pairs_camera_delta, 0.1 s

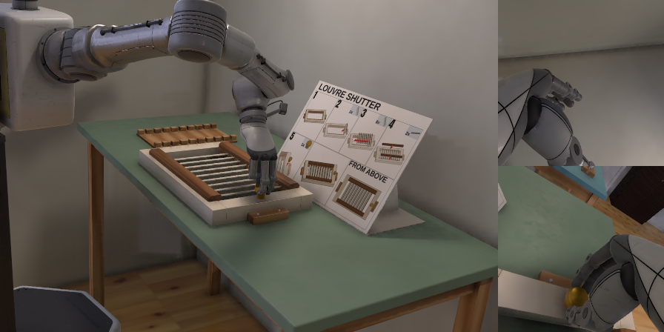R 32 48 1395, -7 94 34, 24 35 -91, 23, tips 15 28 134, 25 67 135, 7 68 135, -11 44 66. L -419 -449 2015, 85 -40 -34, -27 22 -94, 104, tips 9 10 133, 25 -112 135, 6 -113 135, -11 -113 131. Base. Camera 577, 8 -94 -33

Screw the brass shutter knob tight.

R: position x=-1 y=+0 z=+0 rotation rx=-2.2 ry=+25.9 rz=+9.8 grip=-15 thumb thumb_x=+2 thumb_y=+23 thumb_z=-7 index index_x=-2 index_y=-10 index_z=-3 middle middle_x=-1 middle_y=-13 middle_z=-6 ring ring_x=+0 ring_y=+1 ring_z=-3 | L: position x=+0 y=+0 z=+0 | base forward=+0 left=+0 turn_left=+0.0
